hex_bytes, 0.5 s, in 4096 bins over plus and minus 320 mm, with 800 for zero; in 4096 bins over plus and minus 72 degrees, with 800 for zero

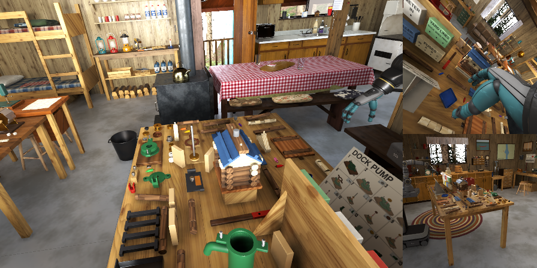R 548 389 730, 0 100 0, -100 0 5, 68, tips 13 -1 105, 18 79 106, 3 80 105. Base. Camera 1545, -3 49 87, 100 6 0

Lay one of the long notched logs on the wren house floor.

5CE91A9F88008008007138018378027FF7DA8008007D2800800800800
